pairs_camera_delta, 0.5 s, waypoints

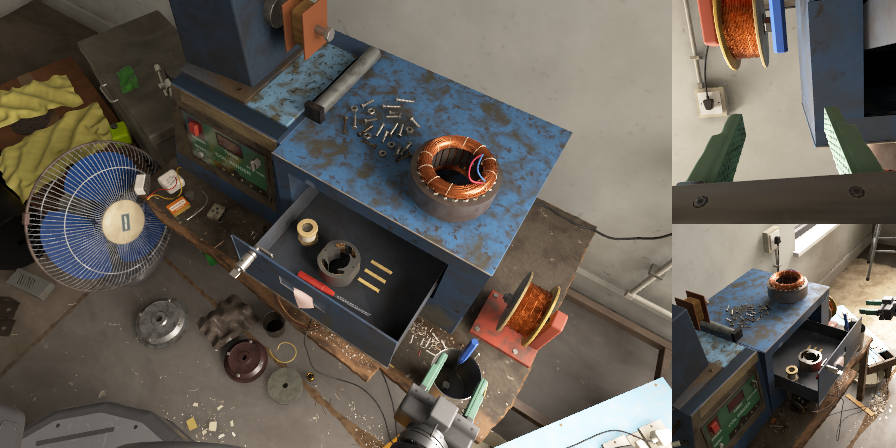R 201 243 733, 56 -55 62, -82 -49 31, 60. Camera 1340, 0 -53 -85

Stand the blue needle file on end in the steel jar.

position x=-3 y=+0 z=-11 rotation rx=+0.1 ry=-0.3 rz=-0.4
